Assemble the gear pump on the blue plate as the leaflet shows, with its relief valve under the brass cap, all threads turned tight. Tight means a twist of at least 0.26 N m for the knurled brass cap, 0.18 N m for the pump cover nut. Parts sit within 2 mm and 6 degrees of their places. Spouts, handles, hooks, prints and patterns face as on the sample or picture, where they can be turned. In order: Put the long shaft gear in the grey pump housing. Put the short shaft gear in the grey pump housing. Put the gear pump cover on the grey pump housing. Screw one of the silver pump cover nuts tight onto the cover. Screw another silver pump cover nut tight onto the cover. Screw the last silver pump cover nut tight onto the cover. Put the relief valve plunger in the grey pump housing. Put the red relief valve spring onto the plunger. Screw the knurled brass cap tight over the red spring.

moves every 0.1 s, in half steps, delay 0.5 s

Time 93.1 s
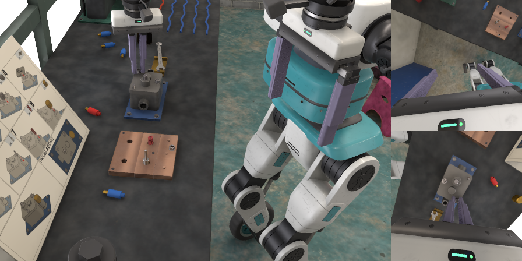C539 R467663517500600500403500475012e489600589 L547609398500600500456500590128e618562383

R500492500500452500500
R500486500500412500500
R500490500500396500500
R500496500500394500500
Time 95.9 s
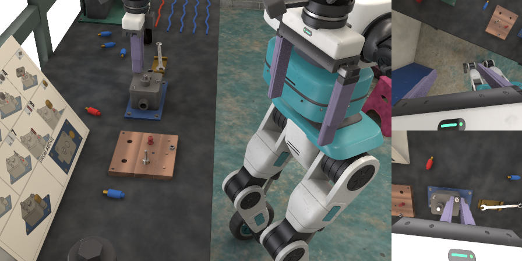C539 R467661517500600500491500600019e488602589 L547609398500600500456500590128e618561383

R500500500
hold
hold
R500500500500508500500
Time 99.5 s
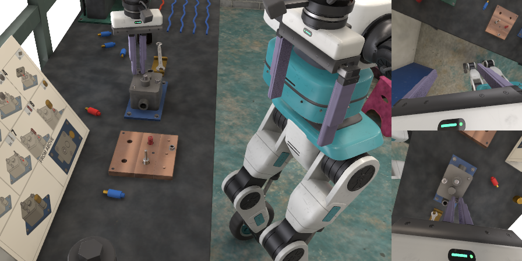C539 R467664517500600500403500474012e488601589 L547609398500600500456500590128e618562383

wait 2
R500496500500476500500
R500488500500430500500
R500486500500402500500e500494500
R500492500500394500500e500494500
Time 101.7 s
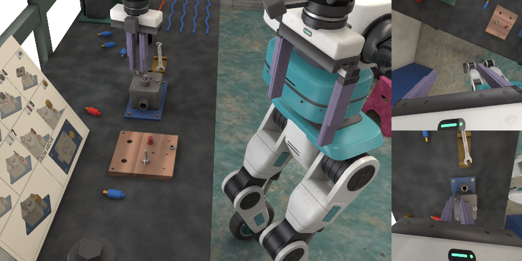C539 R467662517500600500600500493019e488602589 L547609398500600500456500590128e618562383

R500500500500392500500
R499500502500392500500
R499500502502394501500
R500500500502394501500e500494500
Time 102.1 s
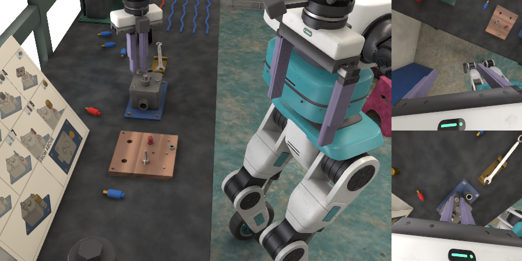C539 R467662517500600500574500567019e488602589 L547609398500600500456500590128e618562383

R501504498500398500500
R501510498500410500500
R500514500500436500481
R500508500500470500500
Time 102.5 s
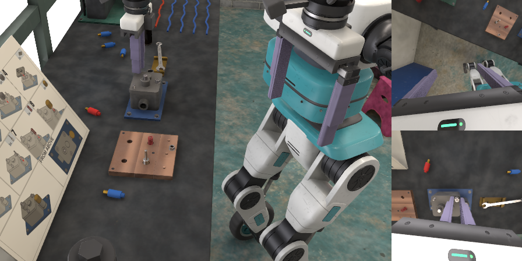C539 R467662517500600500501500600019e488603589 L547609398500600500456500590128e618562383

hold
hold
hold
hold
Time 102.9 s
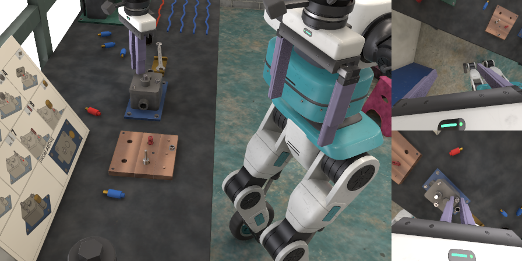C539 R467663517500600500435500576019e488603589 L547609398500600500456500590128e618561383

R500500500500526500500
R500500500500572500500
R500500500500604500500
R500500500500612500500e501496498
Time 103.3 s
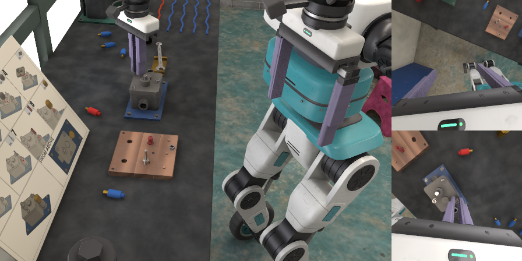C539 R467664517500600500429500571012e488603589 L547609398500600500456500590128e618561383

R500500500500614500500
R501500498500614500500
R501500498500614500500
R501500498498614499500e500494500 Le499500502
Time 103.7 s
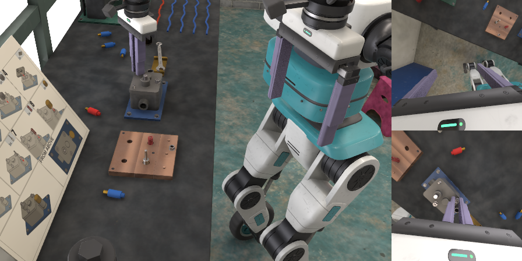C539 R467664517500600500459500591012e488603589 L547609398500600500456500590128e618561383

R501500498498614499500
R501500498500614500500
R501500498500612500500
R501500498498612499500
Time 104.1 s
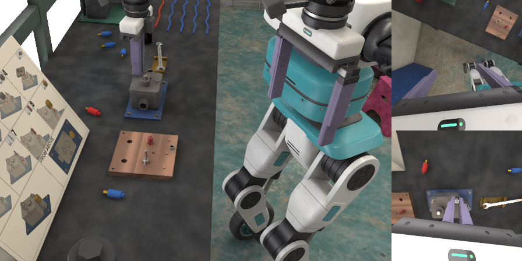C539 R467664517500600500544500590012e488603589 L547609398500600500456500590128e618561383

R501500498499614502500
R501500498499614502500e502492501
R499500498498614501500
R499500498500614500500
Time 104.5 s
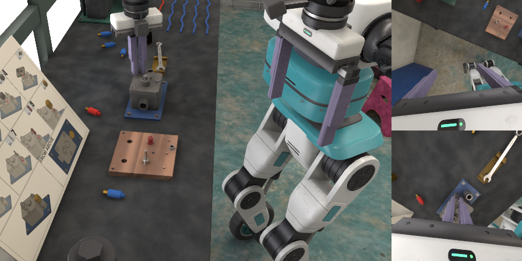C539 R467664517500600501597500524012e488602589 L547609398500600500456500590128e618561383

R499500498499614502500
R499500498499614502500
R499500498499614502500
R498500499499614502500
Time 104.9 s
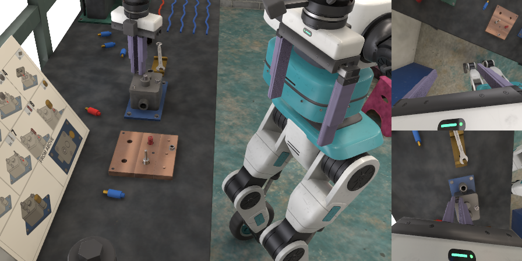C539 R467664517500600500581500442012e488602589 L547609398500600500456500590128e618562383

R498500499499614502500e501490502
R498500499499614502500
R498500499500614500500
R498500499500614500500
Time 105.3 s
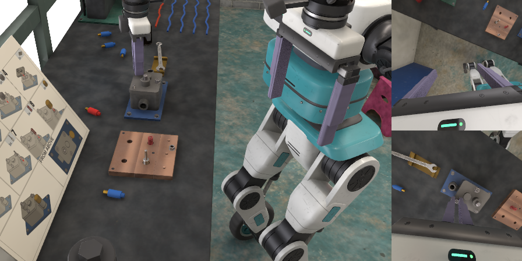C539 R467664517500600500507500400012e488602589 L547609398500600500456500590128e618562384

R500500500500588500500
R500500500500542500500
hold
hold
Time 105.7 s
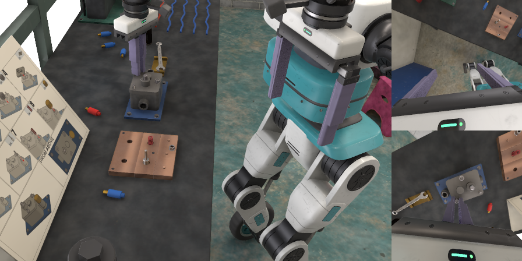C539 R467664517500600500428500430012e488601589 L547609398500600500456500590128e618561383

R500498500500500500510
R500498500500500500507
hold
R500500500
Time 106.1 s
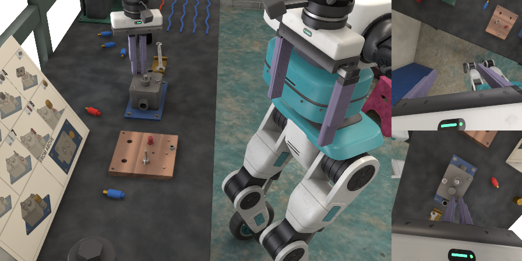C539 R467664517500600500403500474012e488602589 L547609398500600500456500590128e618561383

R500500500500492500500
R500494500500454500500
R500486500500412500500
R500490500500394500500
R500498500500392500500e501494502
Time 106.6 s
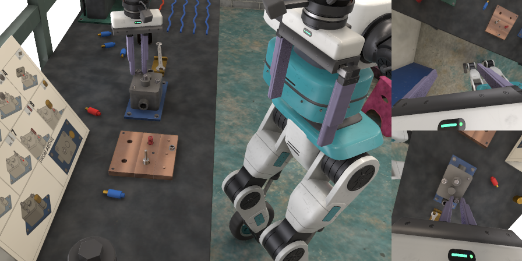C539 R467664517500600500403500475019e488602589 L547609398500600500456500590128e618561383

R500500500500394500500
R500498500500394500500
R500500500500392500500
R500500500499392502500
